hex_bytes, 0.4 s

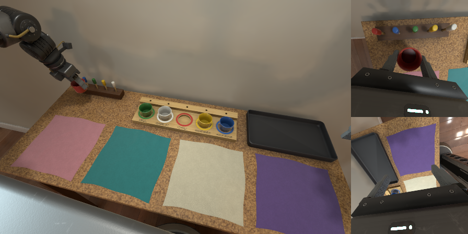R 413 354 171, 1 100 0, -26 0 -96, 110. L -422 485 579, 13 97 23, 87 0 -49, 56. Base. Head 16 51. Camera 1447, 0 78 63, 100 0 0

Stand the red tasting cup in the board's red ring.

8008008008008008000008F3BCA83F7E67EA883866800800800800800
